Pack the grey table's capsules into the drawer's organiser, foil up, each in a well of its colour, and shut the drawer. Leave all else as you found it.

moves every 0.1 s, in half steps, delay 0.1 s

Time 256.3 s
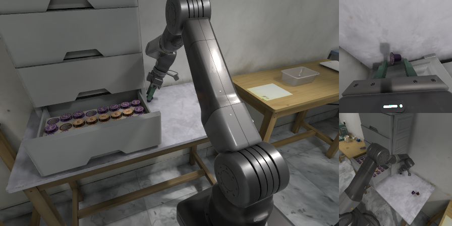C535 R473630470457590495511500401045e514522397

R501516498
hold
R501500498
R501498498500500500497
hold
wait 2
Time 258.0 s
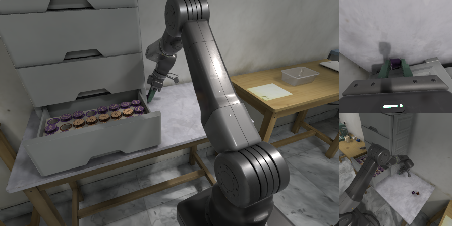C535 R474633470458591495511500401031e513524399

hold
hold
R502478496
R507452495501504498500
R525436479501516498497
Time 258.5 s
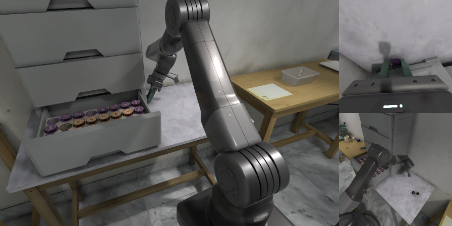C535 R473631470458590494511499401028e514523398

R547438459500528500500
R562456443500540500497
R543482457500530500500
R516498483
hold
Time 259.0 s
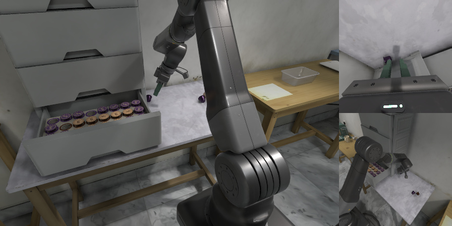C535 R484618460458591505487500401022e521508385

R500500500500500500500
hold
R499498497500500500497
hold
R496496503500496500500
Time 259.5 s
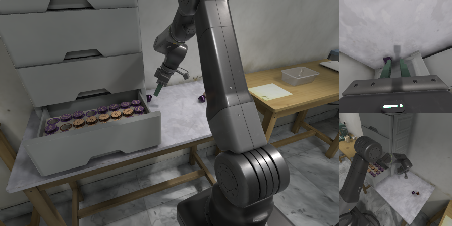C535 R484619460458591505486500401022e521508385

R484490514500484500500
R467488528500468500503
R450494539502454501500
R449506541502454501526
R464522529500468500500
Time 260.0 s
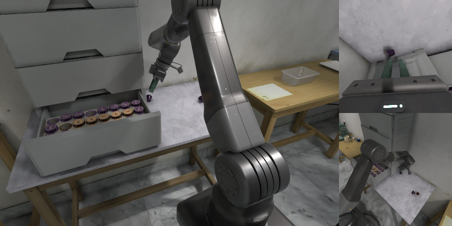C535 R476618467458591494513500401019e518514391

R484528514500484500500
R494516503502494501500
hold
hold
hold
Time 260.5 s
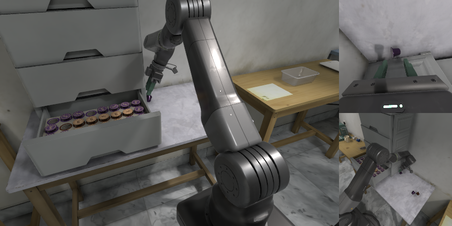C535 R472622470459591490524500403045e514522397

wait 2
R503518499
R503538499
R503544499498500499500
R501534498
R501524498
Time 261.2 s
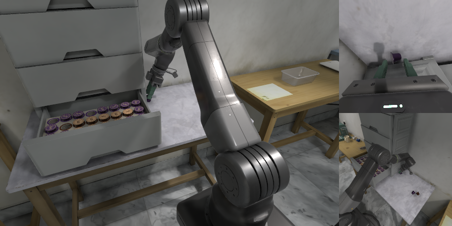C535 R473630470459591489524499403045e513526400

R501514498
R501506498
hold
hold
R499498497500500500497
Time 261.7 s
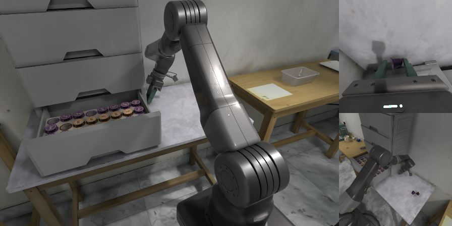C535 R473633470459591489524499403045e513527401

hold
hold
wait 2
R500498500500500500497
hold
R501498498502500501497
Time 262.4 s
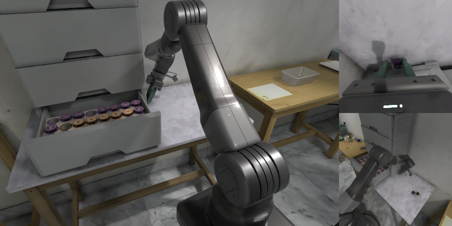C535 R473633470459591489524499403039e513527401

hold
R501498498500500500497
hold
R501500498500500500497
hold
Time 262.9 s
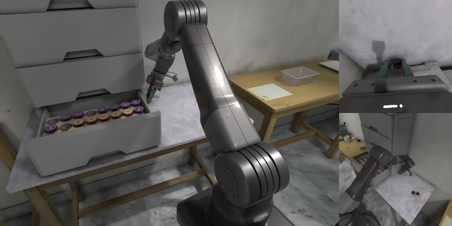C535 R473633470459591489524500403033e513527401

R501500498500500500497
hold
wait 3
R503492495501502498500
R507486490501506498500
R515484481501514498500
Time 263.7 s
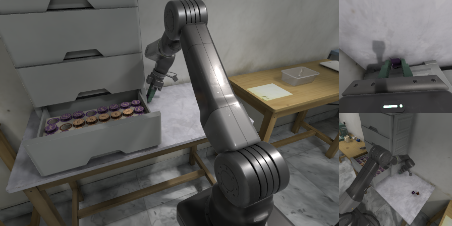C535 R473632470459591490523500403029e513525399

R524484472499524497497
R536484458499534497500
R549490447500542496500
R557494435501550498500
R560498430502554501500
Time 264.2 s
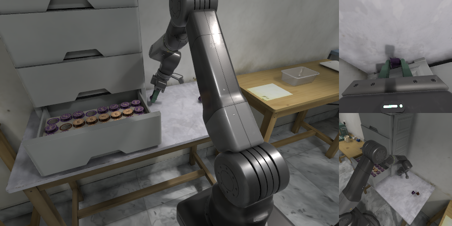C535 R481629461460592500498500400029e517514391

R556500437502550501500
R549504447502542501500
R536510458501534503500
R526512468499524502500
R517510482500514500500
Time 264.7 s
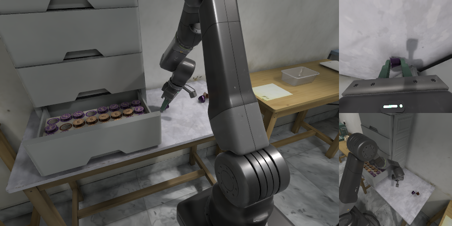C535 R495630446463591519456500410029e524503378

R507510490500506500516
hold
R501502498
R501502498
hold
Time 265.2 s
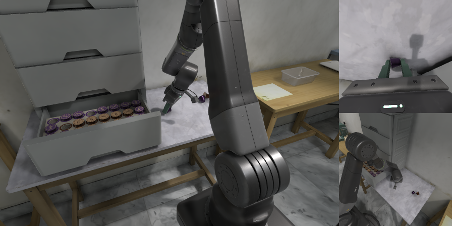C535 R497632443464591521450500413034e524502377

hold
hold
hold
R501476498500498500500
R501452498501492498500
R501444498501474494500
